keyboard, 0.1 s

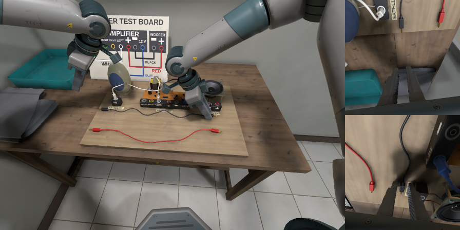R 147 454 391, 50 86 -5, 9 0 100, 25. L -353 345 438, -57 82 -1, 2 0 -100, 18. Camera 1288, 0 76 65, 100 0 0

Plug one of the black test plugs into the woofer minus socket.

R> x25
